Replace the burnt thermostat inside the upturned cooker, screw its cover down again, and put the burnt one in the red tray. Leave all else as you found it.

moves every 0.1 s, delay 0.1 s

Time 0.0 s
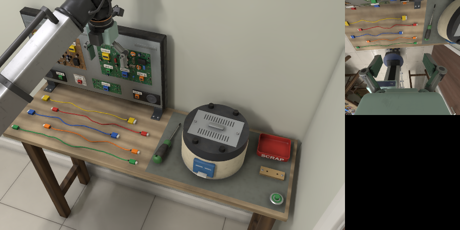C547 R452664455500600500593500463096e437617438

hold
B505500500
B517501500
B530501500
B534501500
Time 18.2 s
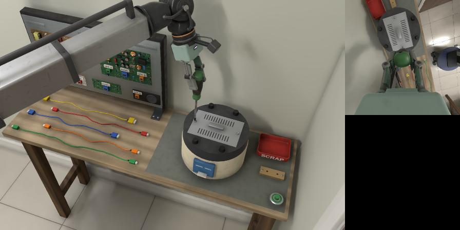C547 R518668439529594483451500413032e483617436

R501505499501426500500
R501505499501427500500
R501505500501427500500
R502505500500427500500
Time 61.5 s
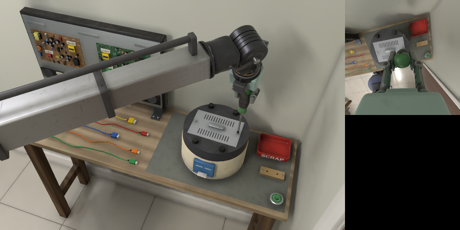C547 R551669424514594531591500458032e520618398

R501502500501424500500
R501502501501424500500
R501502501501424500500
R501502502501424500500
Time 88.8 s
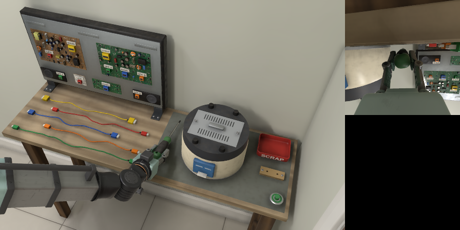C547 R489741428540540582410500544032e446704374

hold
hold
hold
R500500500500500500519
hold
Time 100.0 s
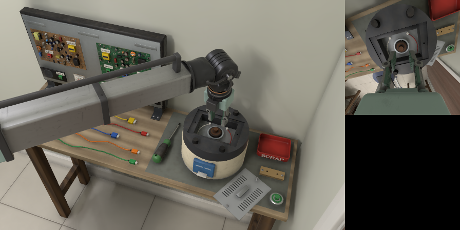C547 R535701431508599511583500444032e509642413

R499515501
hold
hold
hold
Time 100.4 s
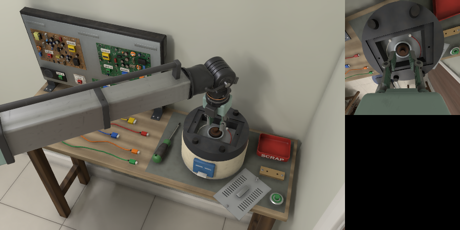C547 R535707432508599511583500444032e508648414

R500506499
R500511499
R500515499
R500515500
R500511500
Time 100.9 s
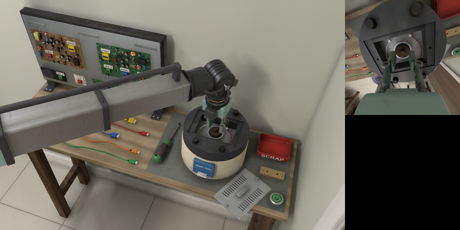C547 R535709431508599511583500444032e508651414

hold
hold
hold
R500500500500500500468
hold
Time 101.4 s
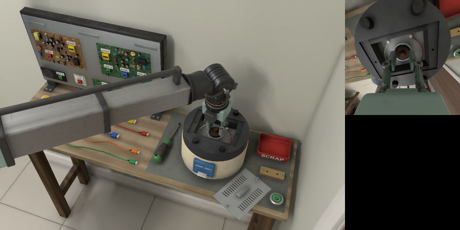C547 R535712431508599511583500444032e508653414

hold
hold
hold
hold
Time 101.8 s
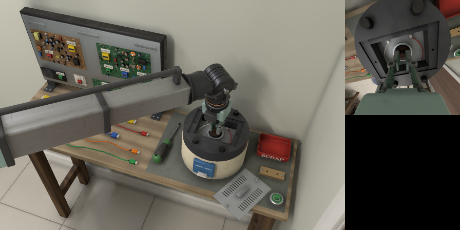C547 R535712431508599512583500444013e508653414

R500498500
R500488500
R500476500
R500466500
R502462500
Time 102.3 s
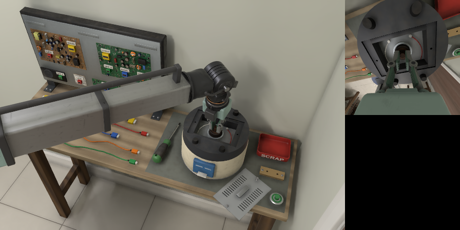C547 R535709431508599512583500444013e508650414

R511463501
R523467501
R540477503
R554487504
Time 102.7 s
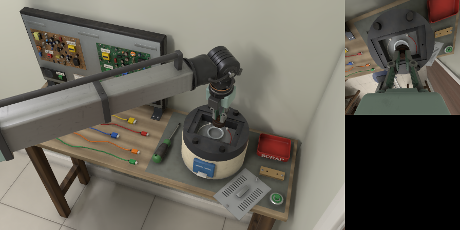C547 R538697431508599511583500444013e511639414

R564495505
R567500506
R567506506
R565512505
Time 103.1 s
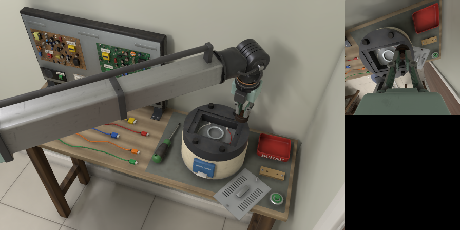C547 R557693433507599511583500444013e530637416

R558525504
R549537504
R535551504
R522558502
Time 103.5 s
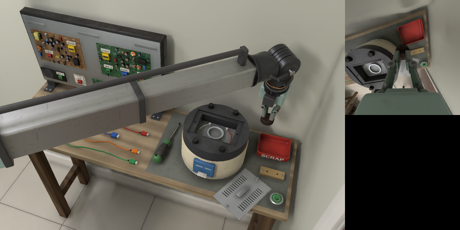C547 R577700434507599511583501444013e550643418

R511557500
R504552500
R501543500
R500533500
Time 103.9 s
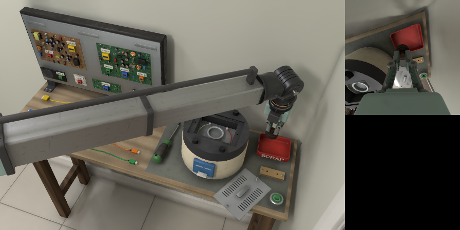C547 R583719434507599512583500444013e556660419

R499520500
R500509500
R500502500
hold
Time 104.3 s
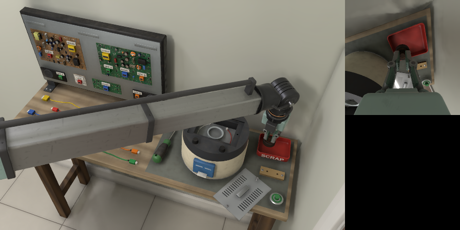C547 R583728435508599512583500444013e556668419

hold
R500511500
R500521500
R500527500
R500525500
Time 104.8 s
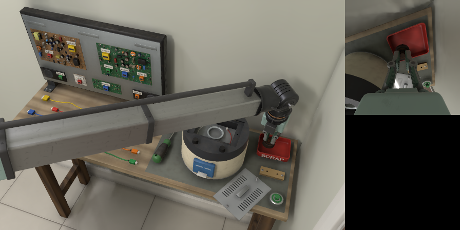C547 R583731435508599511583500444013e556670419

R500515500
R500507500
hold
hold
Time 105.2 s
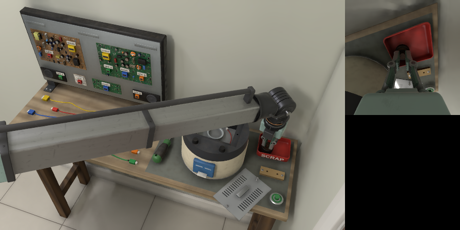C547 R583737435508599512583500444013e556676419

hold
R500501500500500500518
hold
hold
hold
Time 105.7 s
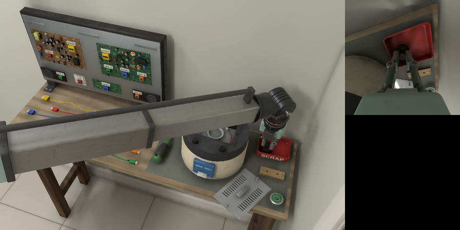C547 R583737435508599512583500444025e556676419

R500498500
R500490500
R500480498500501500500
R499473489500507500500
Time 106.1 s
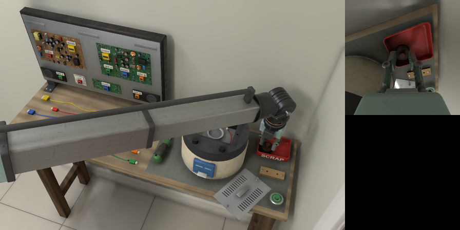C547 R583737435508599512583500444032e556676419

R499472478499516501500
R498478464499530501500
R498484453499541502500
R497489444499546501500
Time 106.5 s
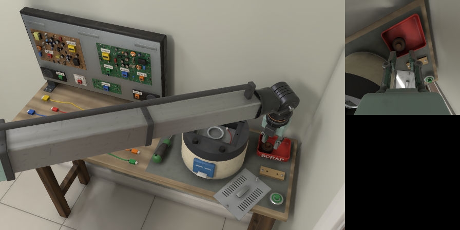C547 R583728429509599510573500432032e555668414

R497491438499547501500
R497493435499547500500
R497495435500547499500
R497498439500547499500
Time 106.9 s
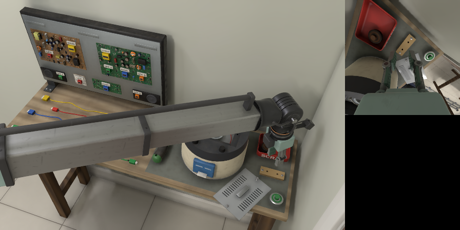C547 R581725409511599503528500404032e552665399

R497502446500546498500
R498509456500538499500
R499516467499528499500
R500522479499516499500
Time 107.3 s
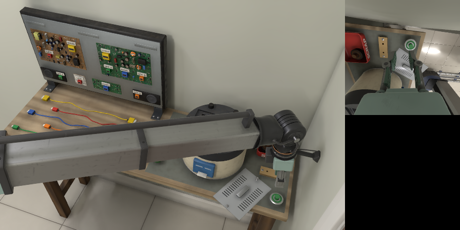C547 R580725390513599497476500403032e549665385

R500523491
R499517498
R500509500
hold
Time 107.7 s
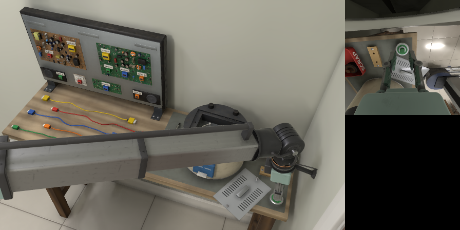C547 R580732385513599495462500407032e549671382

hold
hold
R500505500
R501511500
R501515501
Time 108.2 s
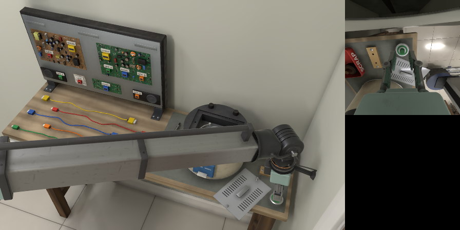C547 R580733385513599494463500407032e549672382

R501515501
R500511500
hold
hold
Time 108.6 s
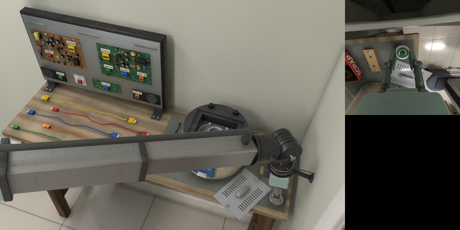C547 R580738385513599494463500407032e549676382

hold
hold
R500500500501500500468
hold
hold
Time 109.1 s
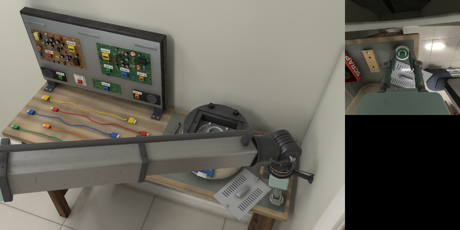C547 R580738385513599495463500407031e549677382

hold
hold
hold
R500493500
R500482500
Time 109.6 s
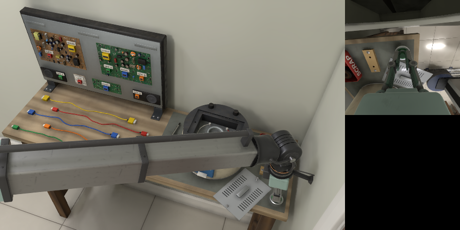C547 R580738385513599495463501407013e549677382

R500467500
R500455500
R500445500
R499438501
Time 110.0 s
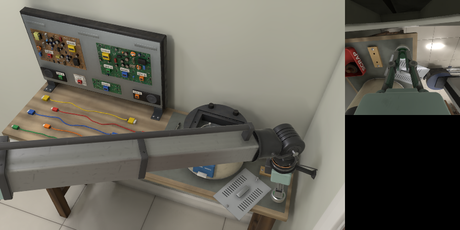C547 R580729385513599495463501407013e549669382

R496436504
R491436509
R482442518
R472451528
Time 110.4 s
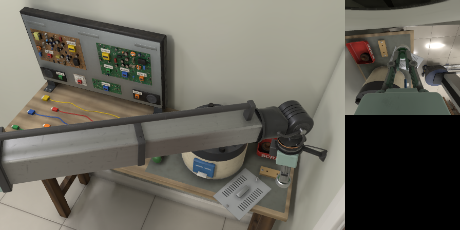C547 R579708386513599495463501407013e548650383

R463465537
R457478542
R454489546
R453494547
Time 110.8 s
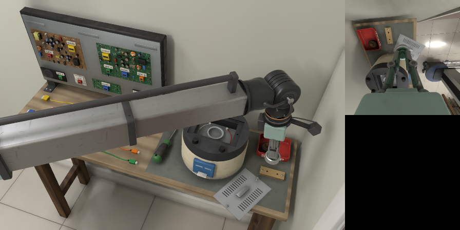C547 R569695397513599495463501407013e537638392

R452496548
R452496548
R452498548
R452499548
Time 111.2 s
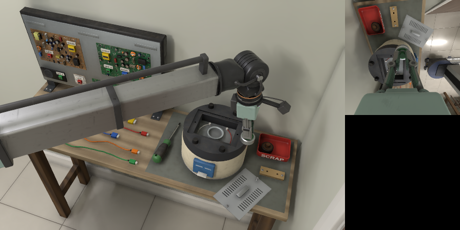C547 R553693413513599495463500407013e522636407

R456505544
R464513537
R475520525
R487525514
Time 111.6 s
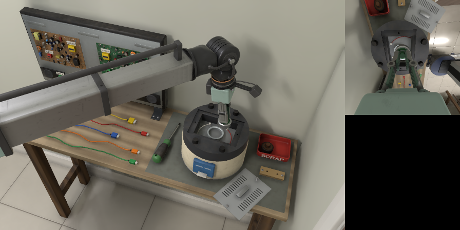C547 R538694428513599495463500407013e508637420

R494522506
R499514501
hold
hold
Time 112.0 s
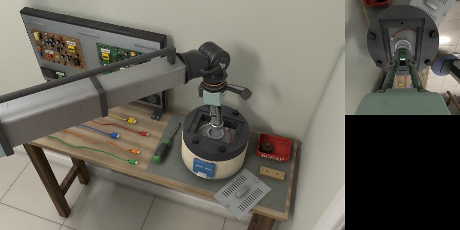C547 R535701432513599495463500407013e505643423

R500500500
hold
R500502500
R500509500
R500518500
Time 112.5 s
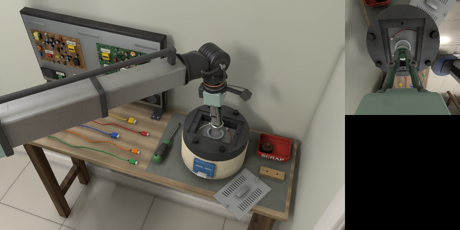C547 R535702432513599495463501407013e505644423

R500523500
R500523500
R500520500
R500517500
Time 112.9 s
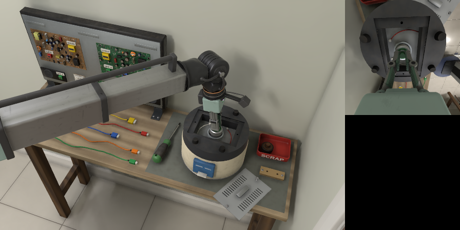C547 R535709432513599495463500407013e506650423

R500512500
hold
hold
hold
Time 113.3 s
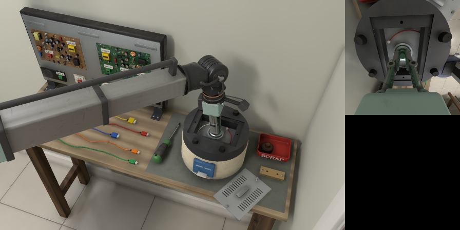C547 R535712432513599495463500407013e506653423

R500502500500500500518
hold
hold
hold
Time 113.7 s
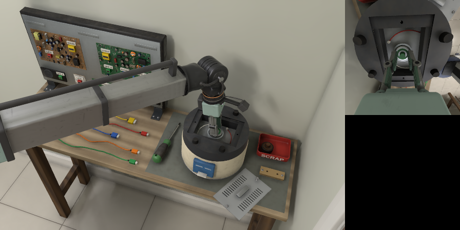C547 R535713432513599495463500407032e505654423

R500494500
R500485500
R500475500500499501500
R500469499499498501500
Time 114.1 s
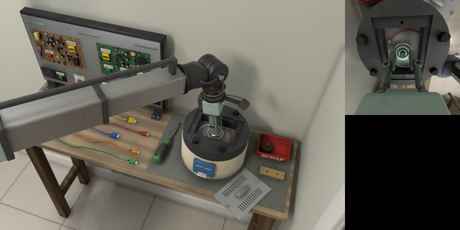C547 R535710432513599495463500407032e505652423

R503466495499491502500
R507462486498481503500
R514464474498470505500
R521471462497461507500
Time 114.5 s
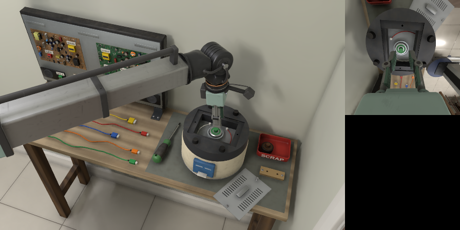C547 R536698429511599495475498403032e507642421

R526482452498456507500
R530491446498457507500
R531499443500457506500
R531507443500457505500
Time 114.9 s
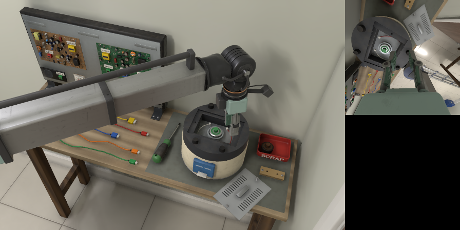C547 R544692413505600497523496403032e517635408

R529519447501460505500
R524533455501469504500
R519546467501480502500
R512557479
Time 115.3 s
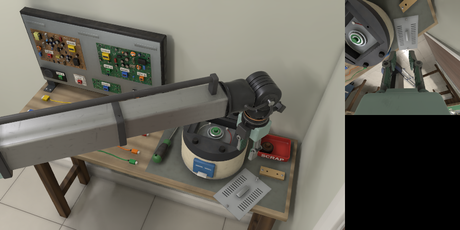C547 R554699396500600500562500421032e529639391

R506562489500496500500
R502565496
R501561499
R500554500
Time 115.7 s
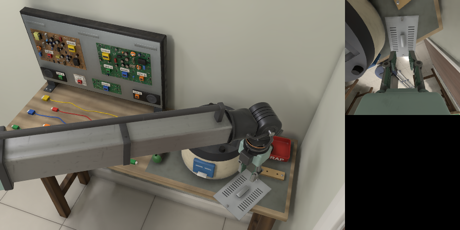C547 R556720392500600500566500425032e532657385

R500544500
R499535500
R500524500
hold
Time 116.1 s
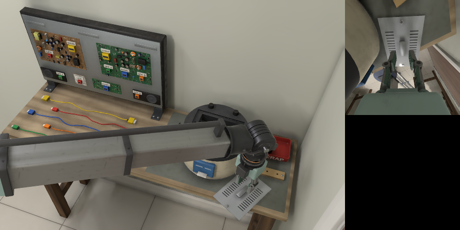C547 R556735392500600500566500425032e532672386

R500505500
hold
hold
R500506500
R500511500
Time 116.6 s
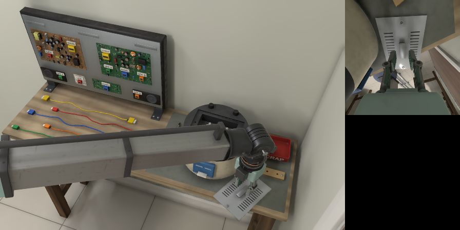C547 R556737392500600500566500425032e532675386

R500515500
R500515500
R500511500
hold
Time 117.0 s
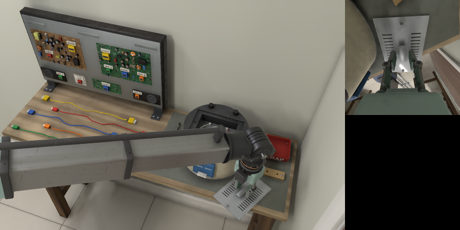C547 R556741392500600500566500425032e532678386

hold
hold
R500500500500500500468
hold
